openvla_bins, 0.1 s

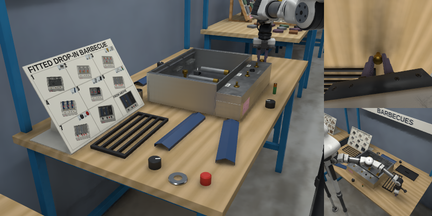R 547 -260 1755, 1 91 41, 98 7 -18, 24. Base. Camera 543, -2 -91 -42

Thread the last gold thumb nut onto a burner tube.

127 119 123 128 125 127 1 128 128 128
